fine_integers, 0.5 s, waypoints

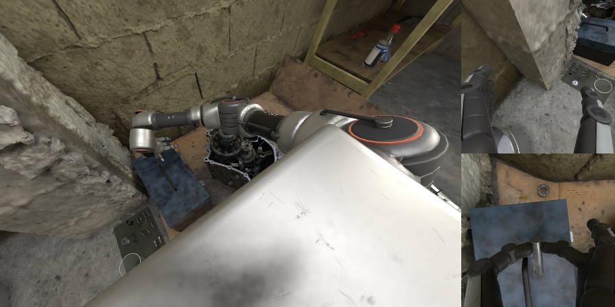R 660 -23 244, 42 -7 -90, -1 -100 8, 9, tips 0 -16 129, 23 77 145, 0 10 130, -23 86 142. L 472 580 504, 59 -54 -60, -79 -55 -28, 126, tips 0 76 145, 23 -74 147, 0 -74 147, -23 -74 147. Base. Camera 104 -42 923, 42 -32 -85, -61 -79 0
65958,-2271,24384,29909,127,6648,904,0,-1638,12853,2303,7723,14473,0,1036,13042,-2303,8641,14172,47229,58015,50350,22763,-13887,13042,12610,0,7575,14486,2303,-7410,14652,0,-7410,14652,-2303,-7410,14652,0,0,0

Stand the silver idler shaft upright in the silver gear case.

65606,-2676,30116,30076,432,7140,0,0,129,11648,2303,7738,14460,0,-1580,10939,-2303,8795,14063,47225,58022,50332,22767,-13878,13041,12610,0,7576,14485,2303,-7410,14652,0,-7410,14652,-2303,-7410,14652,2,10,1
